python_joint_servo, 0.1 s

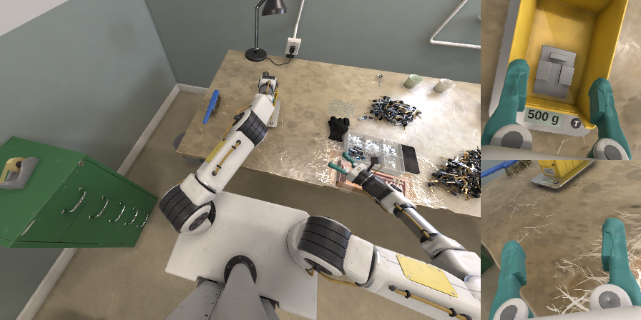R joints 107 76 62 118 20 42 55, 411 -301 131, 66 73 -19, 74 -67 -1, 72. L joints -30 70 -42 48 -137 -41 -2, 710 51 118, 53 0 -85, 0 -100 0, 57. Torso joints 592. Camera 6 14 715, 46 12 -88, 24 -97 0
right.servo_j([1.863, 1.325, 1.079, 2.059, 0.346, 0.737, 0.966])
right.gripper.move(0.072)
left.servo_j([-0.528, 1.224, -0.741, 0.842, -2.396, -0.714, -0.036])
left.gripper.move(0.057)
torso.move(0.592)

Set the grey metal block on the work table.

left.servo_j([-0.519, 1.257, -0.735, 0.824, -2.388, -0.697, -0.034])
